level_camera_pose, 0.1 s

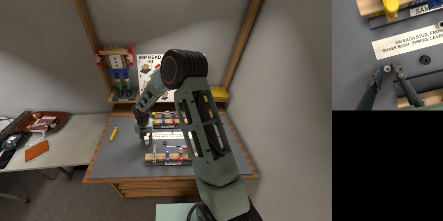R -121 693 452, 0 100 -1, 100 0 3, 31. Base. Camera 1587, 0 68 73, 100 0 0
R470673363500600499600500503031 B500500500

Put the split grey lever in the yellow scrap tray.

R470670363
